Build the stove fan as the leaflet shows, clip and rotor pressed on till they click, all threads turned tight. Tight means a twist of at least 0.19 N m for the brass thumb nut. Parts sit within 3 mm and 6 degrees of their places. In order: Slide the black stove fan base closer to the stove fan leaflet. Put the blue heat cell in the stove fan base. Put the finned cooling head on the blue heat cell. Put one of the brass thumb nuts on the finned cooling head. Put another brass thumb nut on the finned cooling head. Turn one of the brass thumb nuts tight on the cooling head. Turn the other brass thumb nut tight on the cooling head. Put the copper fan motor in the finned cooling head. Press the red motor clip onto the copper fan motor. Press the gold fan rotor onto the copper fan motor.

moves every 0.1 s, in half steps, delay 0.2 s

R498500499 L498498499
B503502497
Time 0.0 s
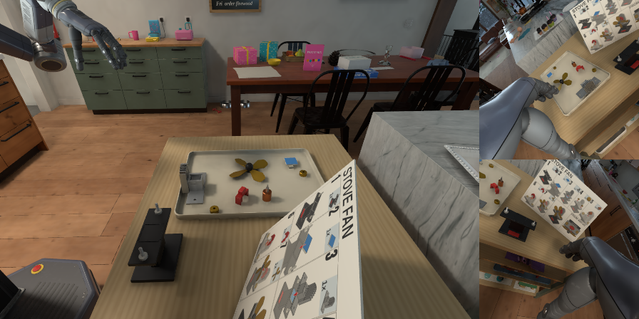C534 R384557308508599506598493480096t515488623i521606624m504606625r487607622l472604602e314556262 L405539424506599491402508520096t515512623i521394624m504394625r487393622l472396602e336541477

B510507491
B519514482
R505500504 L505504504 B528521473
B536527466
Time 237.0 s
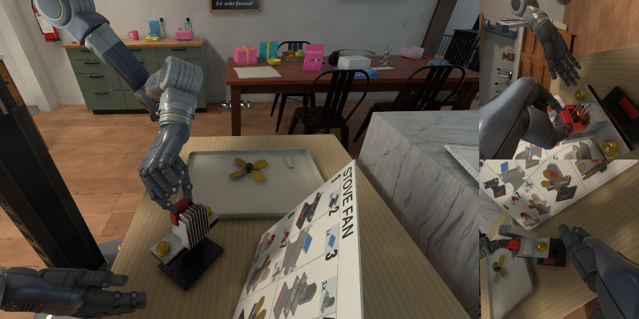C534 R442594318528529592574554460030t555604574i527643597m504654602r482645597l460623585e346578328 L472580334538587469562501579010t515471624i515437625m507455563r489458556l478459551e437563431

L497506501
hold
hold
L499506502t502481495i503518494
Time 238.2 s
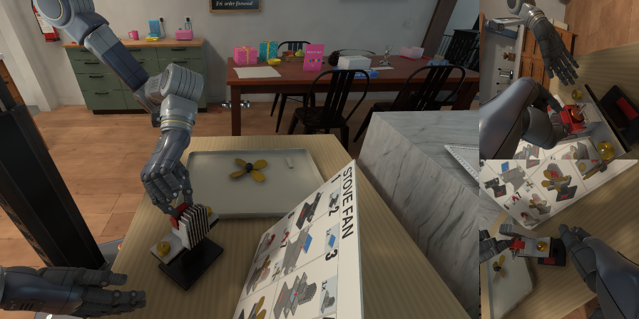C534 R442593318528529591574554460030t555604574i527643597m504654602r482645597l460623585e346578328 L472583335539586468562502579008t514470624i515438625m507455563r490457556l478459551e436564432

hold
hold
L500522500
L500514500
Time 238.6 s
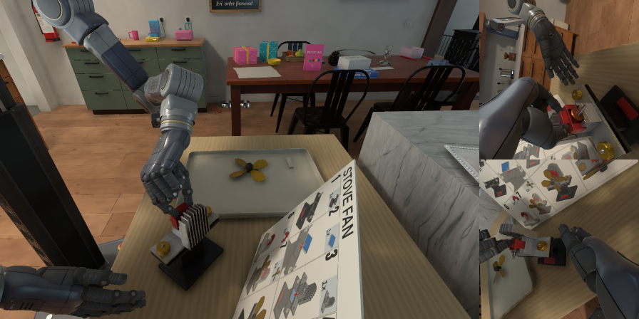C534 R441593318528529591574554460030t555604574i527643597m504654602r482645597l460623585e346578328 L472583335539586467561502579008t513470624i515438625m507455563r490457556l478459551e436564432

L500508500
L498502499
L497498501
L497496501
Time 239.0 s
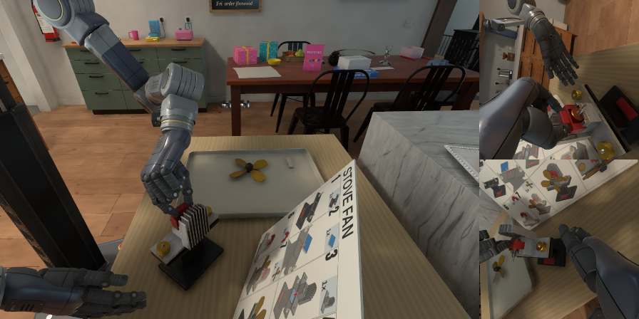C534 R442594318528529591574555460030t555604574i527643597m504654602r482645597l460623585e346578328 L472583334538587468562501579008t514470624i515438625m507455562r490457556l478459551e436564431

hold
L497494501
hold
hold
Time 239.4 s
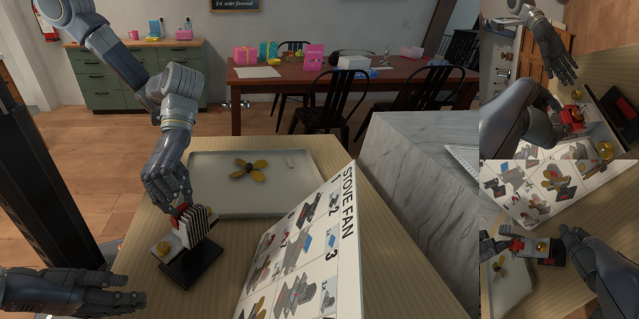C534 R442594318528529591574555460030t555604574i527643597m504654602r482645597l460623585e346578328 L472583334538587470562501579009t514470624i515438625m507455562r490457556l478459551e437563431

L499496502t503474490i505526489
L499498502t501491498i502509498
Lt500501500i500499500
Lt500502500i500498500
Lt500503500i500497500
L497500501t500504500i500497500
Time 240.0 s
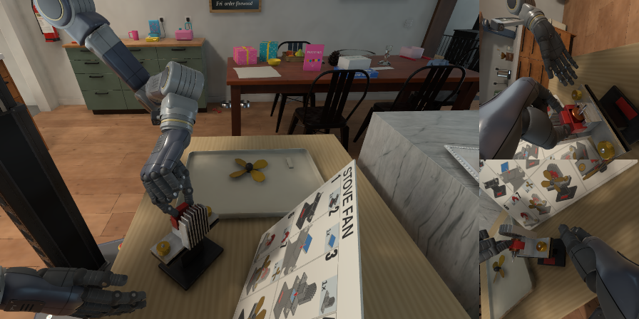C534 R442593318528529591574554460030t555604574i527643597m504654602r482645597l460623585e346578328 L472582334538587469562501579011t515472624i516436625m507455562r490457556l478459551e437563431

Lt500505500i500494500m500501505r500502503l500500503
L497498503i499496500m500501506r500501503l500501503
L489480511m499500507r500502506l501502506
L480462522m499500506r500501503
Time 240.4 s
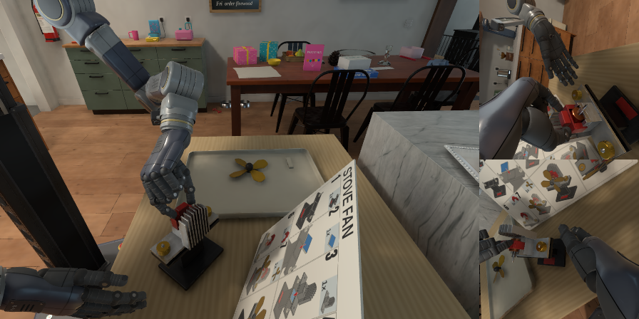C534 R442594318528529592574554460030t555604574i527643597m504654602r482645597l460623585e346578328 L472582335538587469562501579019t515477624i515430625m507456567r490458559l478459553e437563431

L477454547m500500502r500500502l500500503
L480454570500498500500t500502500i500497500m500500502r500500502l500500502
L502470585500490504500m500500502
L527492593499480508500r500500502
